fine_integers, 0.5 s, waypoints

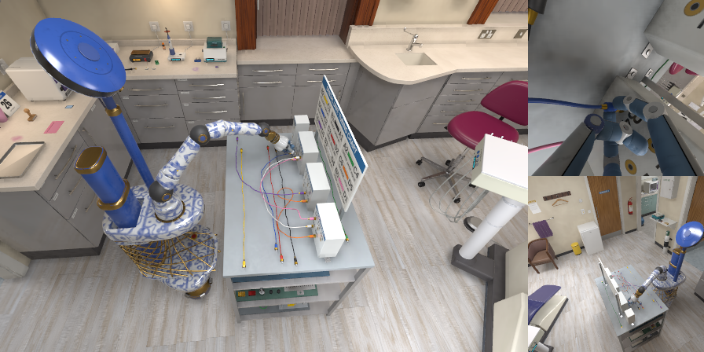R 754 258 946, 71 1 -70, 70 3 71, 18, tips 0 28 102, 10 -2 144, -11 -4 144. Base. Camera 489 -797 1968, 6 65 -75, 100 -7 2
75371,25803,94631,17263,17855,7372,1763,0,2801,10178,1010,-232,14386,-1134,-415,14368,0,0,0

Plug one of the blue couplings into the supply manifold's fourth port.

75628,25694,94805,17057,18114,7482,277,0,2804,10170,-613,-206,13680,617,-174,13625,4,1,-3
